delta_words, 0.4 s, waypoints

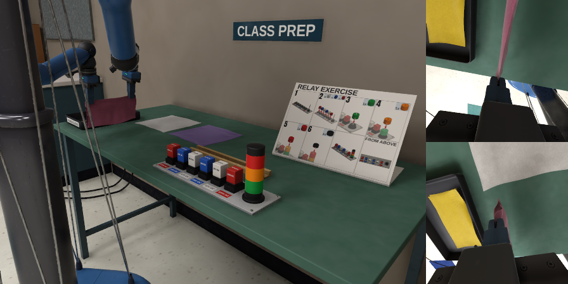R -404 277 1563, -9 99 9, 66 12 -74, 3. L -556 279 1422, -8 99 9, 66 12 -74, 2. Base. Camera 436, 0 31 95, 100 -1 0

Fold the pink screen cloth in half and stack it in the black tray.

R left 19 up 14 away 38 tipaway 3 ccw 1 tipleft 3 open 1 L left 16 up 14 away 35 tipaway 3 ccw 2 tipleft 3 open 1 B500500500
